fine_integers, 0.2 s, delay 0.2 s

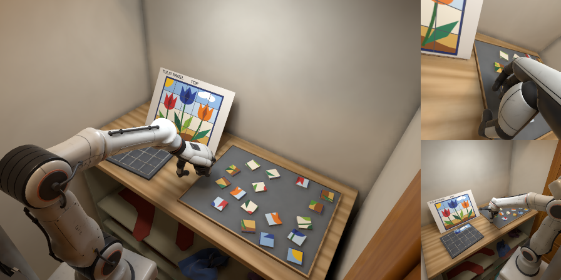R 511 -97 48, 4 5 -100, 70 -71 -1, 30, tips 23 31 157, 23 102 158, 9 62 106, -14 57 94, -31 56 85. Base. Camera -213 -435 858, 73 28 -62, 39 -92 4
51109,-9705,4842,-28759,-11718,-864,3001,2259,3074,15697,2278,10240,15831,920,6170,10563,-1383,5686,9361,-3052,5572,8451,0,0,0

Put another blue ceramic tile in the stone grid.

48151,-15953,5033,-27660,-14188,-959,2999,2258,3090,15695,2224,10248,15829,921,6171,10574,-1389,5694,9334,-3029,5574,8458,1,-1,-1
